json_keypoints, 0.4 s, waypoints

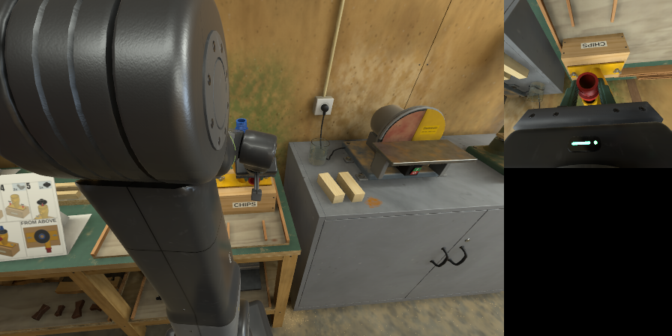R 430 -186 283, 56 -12 -82, 21 98 0, 36. Base. Camera -87 -25 729, 76 -23 -60, -29 -96 0
{"arm": {"points": [362.4, -171.9, 381.5, 424.0, -213.5, 283.3, 435.7, -158.9, 283.3]}, "base": [0.0, 0.0, 0.000]}

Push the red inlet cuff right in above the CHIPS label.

{"arm": {"points": [372.5, -173.9, 381.8, 437.3, -198.9, 283.4, 441.6, -179.3, 283.2]}}
